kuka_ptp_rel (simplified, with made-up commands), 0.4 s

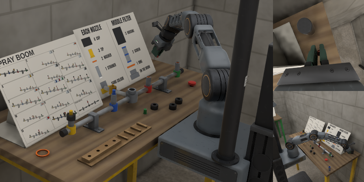R joints 42 59 51 21 46 -44, 607 -429 68, 48 -9 -87, -17 -99 0, 11. Torso joints 465. Base. Camera -529 1365 798, 52 -75 -41, -81 -59 5

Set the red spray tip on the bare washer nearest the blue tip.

PTP_REL {A1 -0.88, A2 -16.84, A3 25.94, A4 4.83, A5 -8.15, A6 -6.30}
GRIP(7.8)
